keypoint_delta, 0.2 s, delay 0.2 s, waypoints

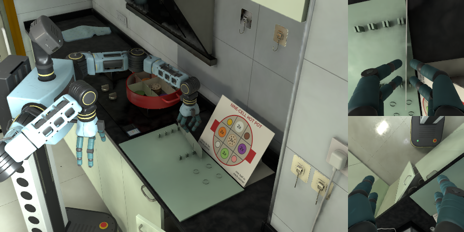R -275 875 1045, 0 100 0, 18 0 98, 112, tips 19 -66 131, 19 66 131, -19 66 131, -19 -66 131. L 66 1121 1500, -1 100 1, 93 0 37, 13, tips 19 14 131, 19 -15 131, -19 -15 131, -19 15 131. Base. Camera 1213, 0 58 82, 100 0 0

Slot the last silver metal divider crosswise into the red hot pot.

R500500502499499498499500498t500500500i500500500m500500500r500500500 L502519494506500499498500494i500501500m500500500r500500500 B500500500
